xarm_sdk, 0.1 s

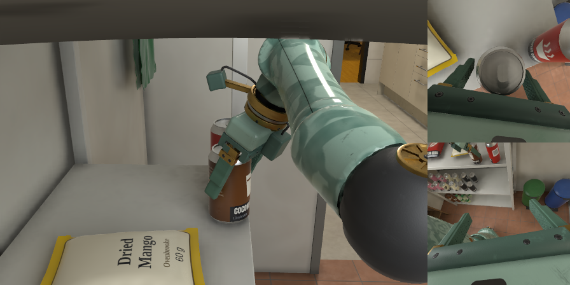R 372 -79 261, 33 67 -67, 89 -46 -3, 110. L 483 395 69, 42 9 -90, 20 -98 -1, 88. Camera 75 818 361, 68 -64 -37, -69 -73 0
right.set_servo_cartesian([372.2, -79.0, 261.2, -177.5, -48.1, 60.5])
right.set_gripper_position(850)
left.set_servo_cartesian([483.4, 394.8, 69.1, -179.6, -25.7, 11.4])
left.set_gripper_position(677)

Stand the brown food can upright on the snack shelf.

right.set_servo_cartesian([371.9, -79.1, 261.4, -177.6, -48.2, 60.6])
left.set_servo_cartesian([448.0, 387.7, 72.4, -179.5, -24.0, 11.1])
